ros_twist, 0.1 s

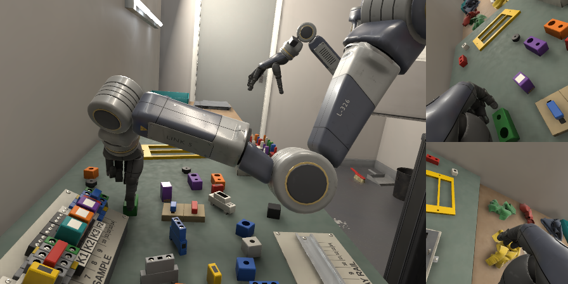R 381 -370 1075, 0 0 -100, 100 0 0, 96, tips 15 -12 123, 21 106 124, 4 106 125, -13 107 122, -28 104 102. L 517 276 888, 0 0 -100, -50 87 0, 42, tips 15 -8 125, 15 -85 126, 6 -44 74, -10 -40 66, -22 -39 59. Base. Camera 183 762 1179, 31 -91 -28, -94 -34 8

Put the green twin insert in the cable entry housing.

right_twist: {linear: {x: 0.000, y: 0.000, z: 0.000}, angular: {x: 0.00, y: 0.00, z: 0.00}}
right_gripper: {position: 0.096}
right_thumb: {thumb_x: 0.000, thumb_y: 0.000, thumb_z: 0.000}
right_index: {index_x: 0.000, index_y: 0.000, index_z: 0.000}
right_middle: {middle_x: 0.000, middle_y: 0.000, middle_z: 0.000}
right_ring: {ring_x: 0.000, ring_y: 0.000, ring_z: 0.000}
right_little: {little_x: 0.000, little_y: 0.000, little_z: 0.000}
left_twist: {linear: {x: -0.001, y: 0.003, z: -0.052}, angular: {x: 0.00, y: 0.00, z: 0.00}}
left_gripper: {position: 0.037}
left_thumb: {thumb_x: 0.000, thumb_y: 0.000, thumb_z: 0.000}
left_index: {index_x: 0.000, index_y: 0.000, index_z: 0.000}
left_middle: {middle_x: 0.000, middle_y: 0.000, middle_z: 0.000}
left_ring: {ring_x: 0.000, ring_y: 0.000, ring_z: 0.000}
left_little: {little_x: 0.000, little_y: 0.000, little_z: 0.000}
cmd_vel: {linear: {x: 0.000, y: 0.000}, angular: {z: 0.00}}
